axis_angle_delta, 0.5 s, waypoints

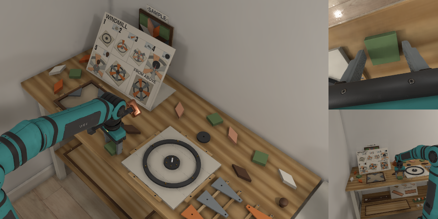R 509 181 24, 0 1 -100, -10 99 1, 67. Camera 74 -638 1176, 45 54 -71, 81 -59 7

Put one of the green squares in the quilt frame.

position: 0.0 0.1 -0.3; gripper: 4.7
